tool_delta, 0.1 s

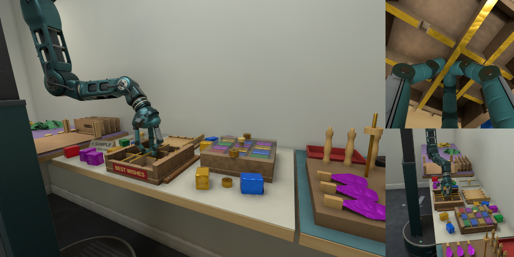R -161 211 612, 3 100 -2, -88 4 48, 2, tips 0 -15 153, 6 3 149, -5 3 151. Base. Camera 261, -1 21 98, 100 4 0

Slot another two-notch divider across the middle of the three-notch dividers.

R500500504500500500513t500525486i479488484m524486480 B500500500
